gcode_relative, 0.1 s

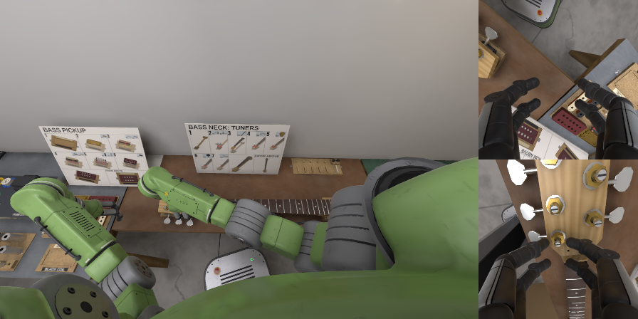R 368 116 74, -9 -19 -98, 92 -39 0, 23, tips 18 -20 146, 18 19 146, -18 19 147, -18 -19 146. L 386 412 134, 0 0 -100, -39 92 0, 55, tips 19 36 147, 18 -36 147, -18 -36 147, -18 35 147. Base. Head -16 57. Camera 100 -17 798, 52 -15 -84, -28 -96 0

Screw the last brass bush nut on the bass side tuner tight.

T1 G91 G1 X0.3 Y0.1 Z-2.3 A0.0 B0.1 C0.2 S19.0
T1 M100 (thumb) 0.0 2.7 0.0
T1 M100 (index) 0.0 -2.0 0.0
T1 M100 (middle) 0.0 -2.6 0.0
T1 M100 (ring) 0.0 2.4 0.0
T2 G91 G1 X0.0 Y0.0 Z0.0 A0.0 B0.0 C0.0 S55.1
